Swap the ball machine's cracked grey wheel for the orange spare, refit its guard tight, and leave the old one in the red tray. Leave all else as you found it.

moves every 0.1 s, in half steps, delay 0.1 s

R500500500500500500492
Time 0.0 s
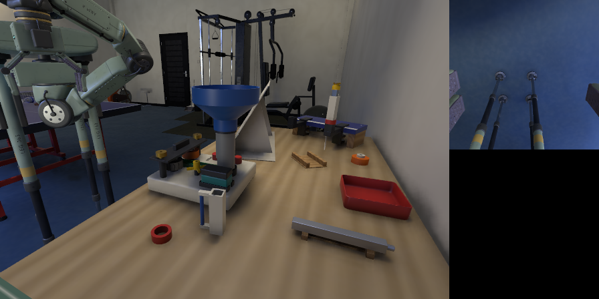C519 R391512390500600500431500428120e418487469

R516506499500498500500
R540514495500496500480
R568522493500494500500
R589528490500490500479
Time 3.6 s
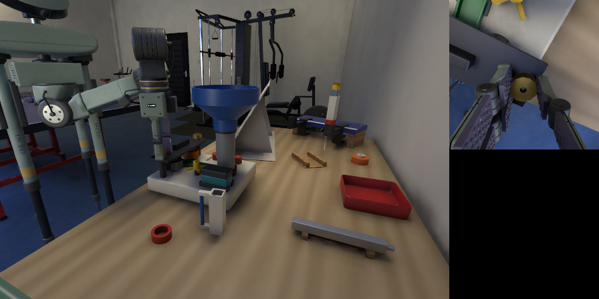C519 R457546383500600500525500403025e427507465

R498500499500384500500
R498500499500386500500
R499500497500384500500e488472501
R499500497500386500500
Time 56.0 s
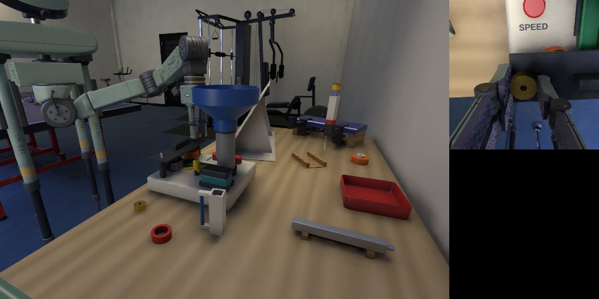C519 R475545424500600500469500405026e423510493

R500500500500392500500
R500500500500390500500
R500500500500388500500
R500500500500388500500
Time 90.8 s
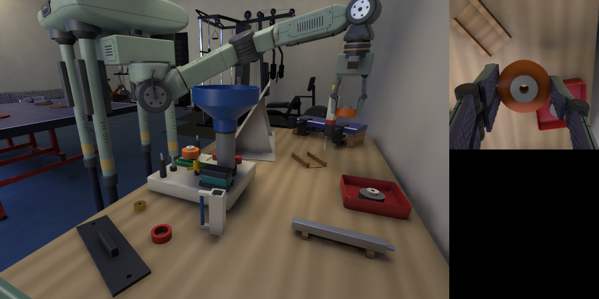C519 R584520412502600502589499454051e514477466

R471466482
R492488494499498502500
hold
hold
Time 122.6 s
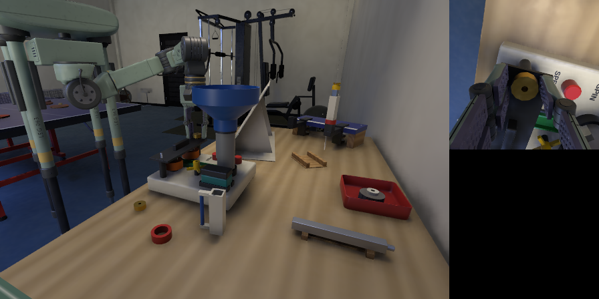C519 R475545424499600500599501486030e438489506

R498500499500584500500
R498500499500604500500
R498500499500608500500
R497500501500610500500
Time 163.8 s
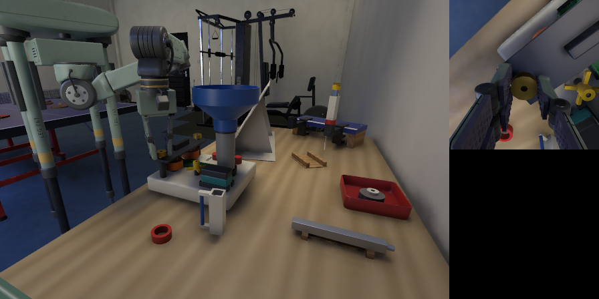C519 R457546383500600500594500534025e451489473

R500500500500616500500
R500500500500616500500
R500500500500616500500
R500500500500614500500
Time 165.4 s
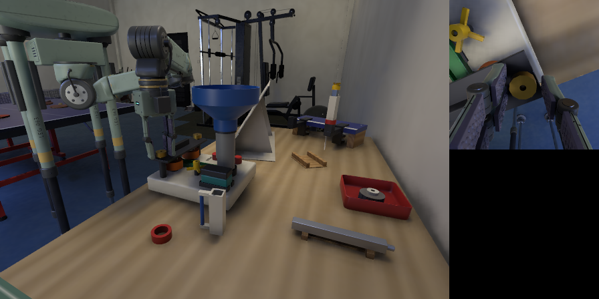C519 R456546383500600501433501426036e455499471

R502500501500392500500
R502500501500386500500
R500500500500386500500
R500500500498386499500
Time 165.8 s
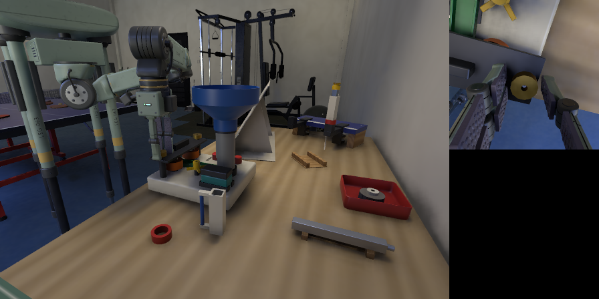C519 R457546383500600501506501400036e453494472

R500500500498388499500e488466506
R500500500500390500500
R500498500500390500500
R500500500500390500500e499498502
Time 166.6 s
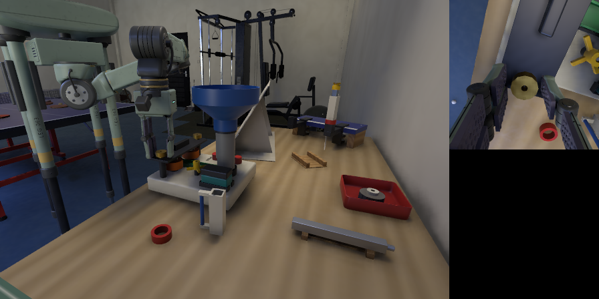C519 R457546383499600500599501511036e451488473

R500500500500388500500e500500500
R498500499500394500480
R500500500500434500500
R500500500500486500500
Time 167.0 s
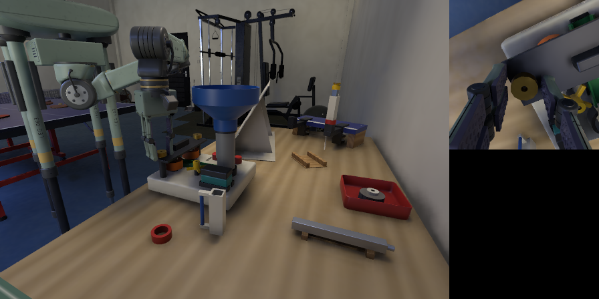C519 R457546383500600500570500571031e450486473

R500500500500544500500
R500502500500588500500
R500502500500610500500
R500502500500612500500
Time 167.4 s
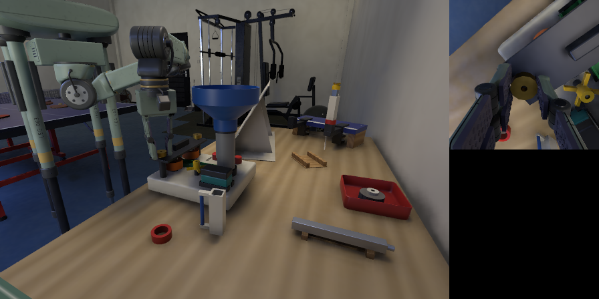C519 R457546383500600500596500528025e452491473

R500502500500614500500
R500502500500612500500
R500502500500614500500
R500502500500614500500
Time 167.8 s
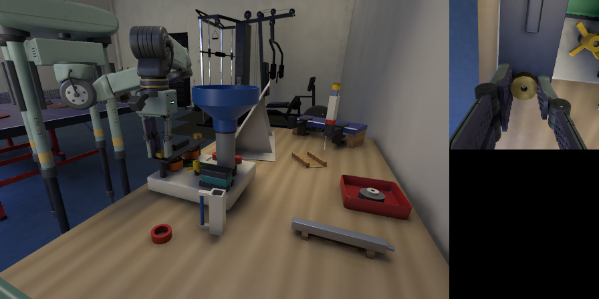C519 R457546383500600500587500450025e454497472

R498502499500614500500
R498502499500614500500e502506496
R498502499500616500500e500498500
R498502499500612500500
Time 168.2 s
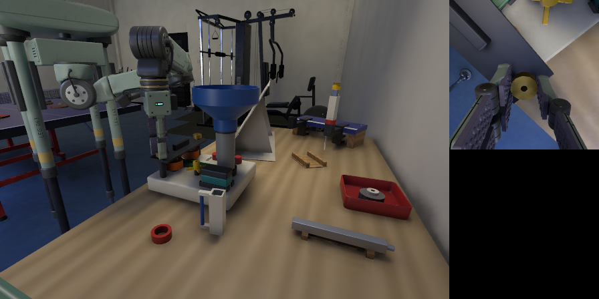C519 R457546383500600500522500403025e454499472

R498502499500612500500e503512499
R498502499500612500500e497490501
R498502499500614500500
R497502501500604500511
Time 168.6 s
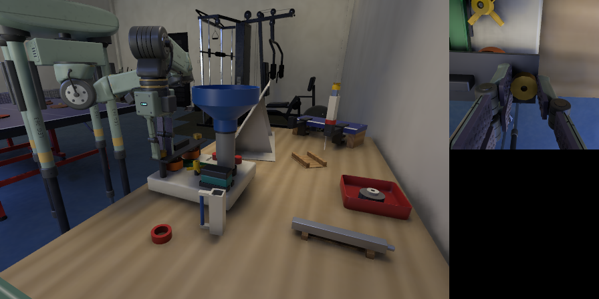C519 R457546383500600500444500417025e455499472

R497500501500564500500
R498500499500516500500
R501500498500456500500
R502500501500412500500
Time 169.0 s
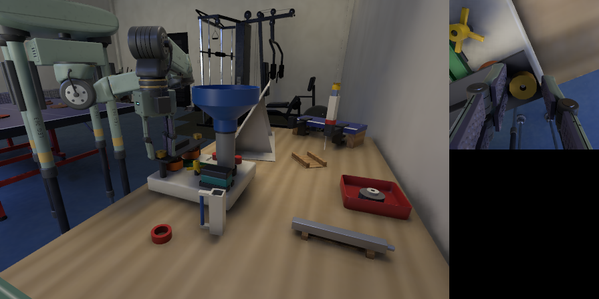C519 R456546383500600500432500427036e455500471

R502500501500390500500
R500500500500388500500
R500500500500388500500
R500500500500388500500
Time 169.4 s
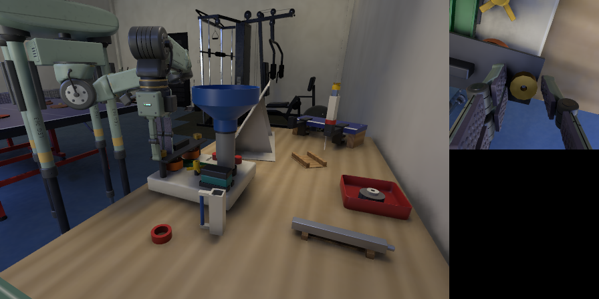C519 R457546383500600501505501400036e453495472

R500498500500388500500
R500500500500388500500
R502500501500386500500
R500500500498388499500e494482504
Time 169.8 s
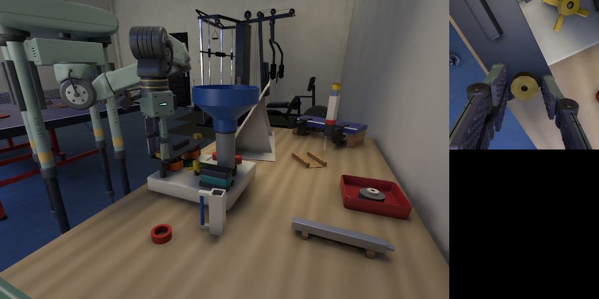C519 R457546383500600500576501435036e452489473

R500500500498388499500e498496504
R500500500500388500500
R502500501500386500500e499500502
R500498500500386500500e499500502
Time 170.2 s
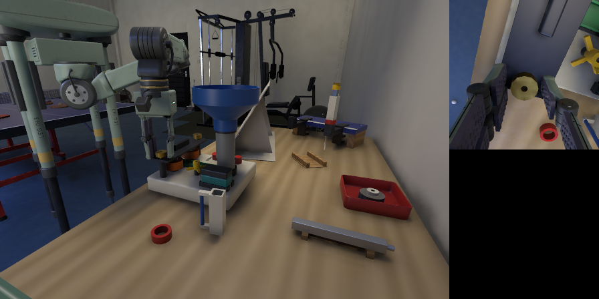C519 R457546383500600500599500511036e451487473

R499500502500386500500e504510502
R500500500500394500480e502506501
R500500500500436500500
hold
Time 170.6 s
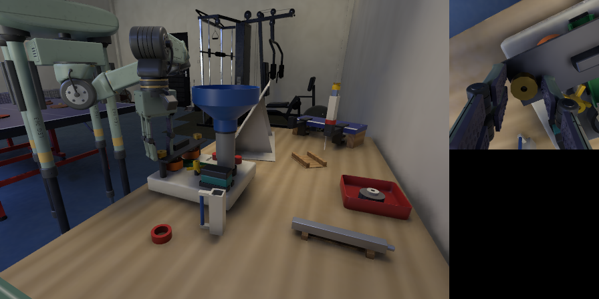C519 R457546383500600500570500571036e451488473

R500500500
hold
hold
hold
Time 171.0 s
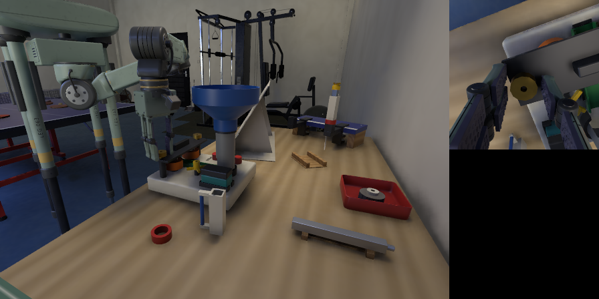C519 R457546383500600500569500572032e451488473

hold
hold
R500500500500542500500
R500500500500584500500
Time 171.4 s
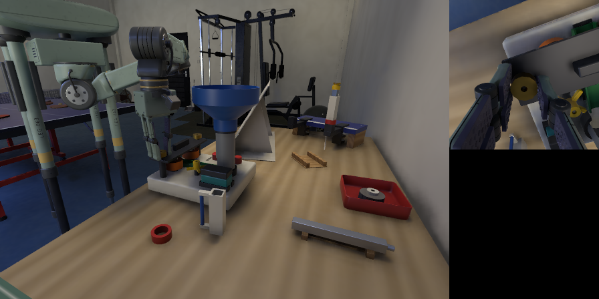C519 R457546383500600500576500565025e451489473

R500500500500602500500
R500500500500600500500
R500500500500604500500
R500500500500602500500
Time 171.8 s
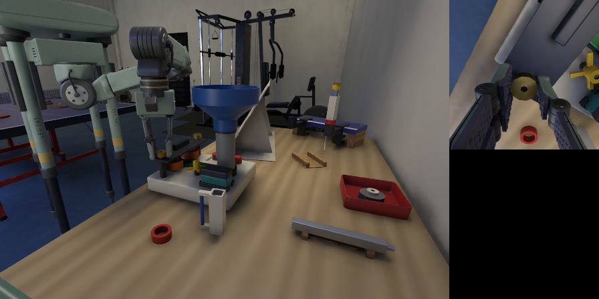C519 R457546383500600500600500497025e453495473

R500500500500604500500
R500500500500602500500
R500500500500604500500
R498500499500604500500e502506496
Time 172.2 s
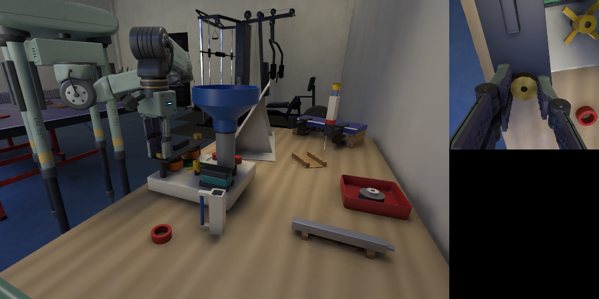C519 R457546383500600500571500430025e455500472

R498500499500604500500e499494502
R498500499500602500500
R498500499500606500500
R500498500500608500500e498494499
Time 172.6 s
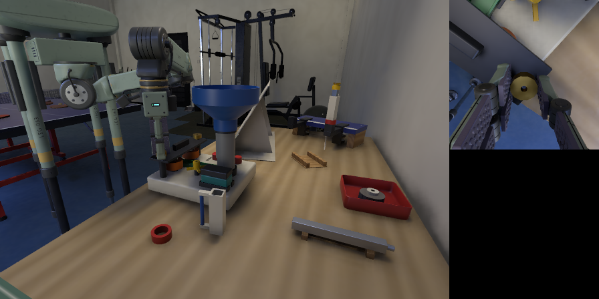C519 R457546383500600500506500400026e455501472

R497498501500604500500e496486503
R499498502500596500500
R502498501500564500500
R501498498500528500500
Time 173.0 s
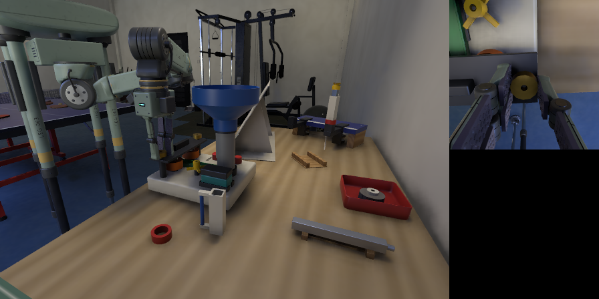C519 R457546383500600500447500415026e455500472

R500498500500508500500
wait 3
R500496500
hold
hold
R499496502500540500500
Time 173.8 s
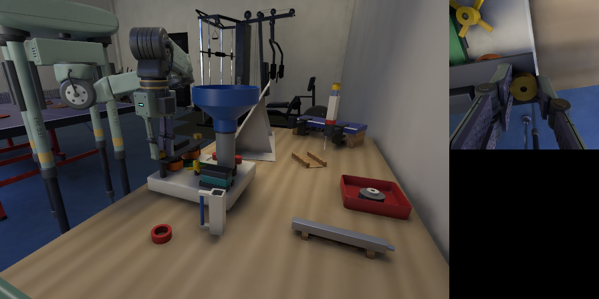C519 R457546383500600500444500417025e455501472

R499496502500574500500
R499496502501560498500
hold
R502496501500506500500
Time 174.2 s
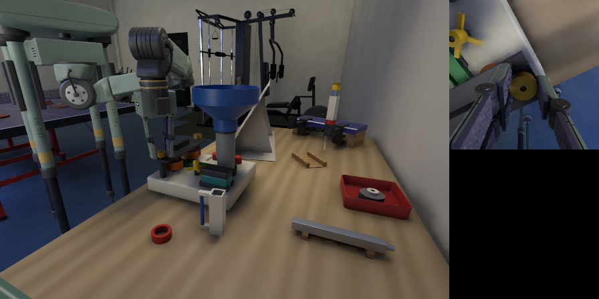C519 R456546383500600500419500442025e455503471

hold
hold
R500496500500502500515
hold
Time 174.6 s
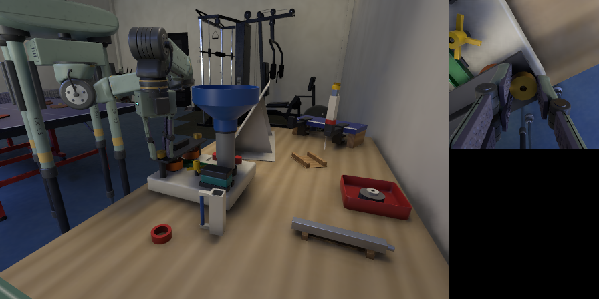C519 R456546383500600501418500442025e455503471

hold
hold
hold
hold
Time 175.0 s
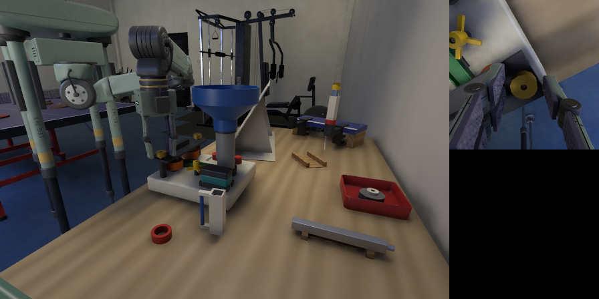C519 R457546383500600501418500443040e455502471

R500498500
R500492500e497486501
R500486500e495474502
R502480501e493468505
R499476502500496500506e491466505
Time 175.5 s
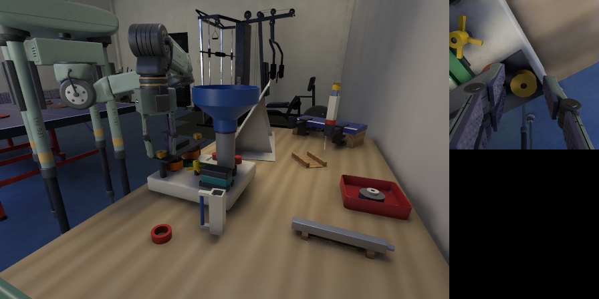C519 R457544383500600501418500443040e454498471

R488464506500484500500e489464508
R475450510500470500515
R460440518500454500500
R446436525500442500514
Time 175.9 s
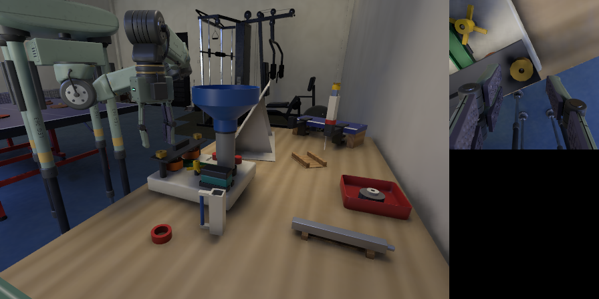C519 R453535384500600500428500431055e452490473

R437434529500436500500
R438440528500438500512
R444450524499450502500
R456462518501468503500e485474513
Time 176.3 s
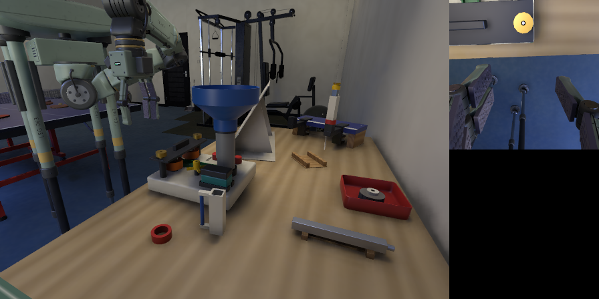C519 R440522390501600500464500407070e446478479

R476478513501484503500e496494505
hold
R500500500
hold
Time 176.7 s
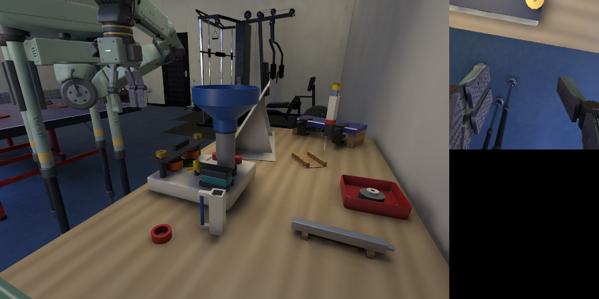C519 R436518392500600500475500403070e445478480

hold
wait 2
R501502498
hold
hold
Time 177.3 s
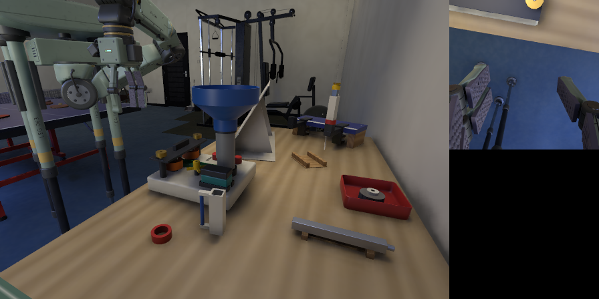C519 R436518392500600500474500403070e445478479

hold
hold
hold
hold
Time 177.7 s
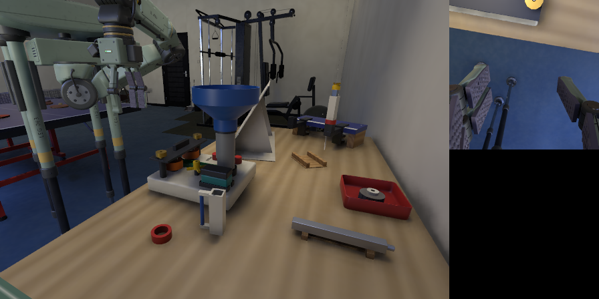C519 R436518392500600500474500403070e445478479

hold
hold
hold
hold
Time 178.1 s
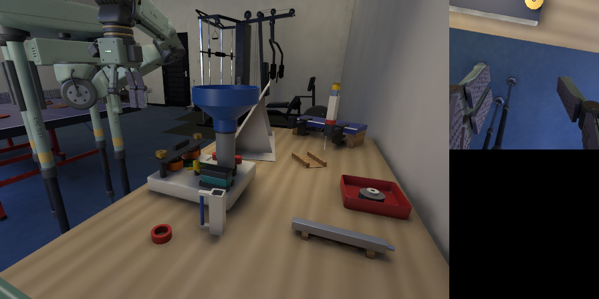C519 R436518392500600500474500403070e445478479

done
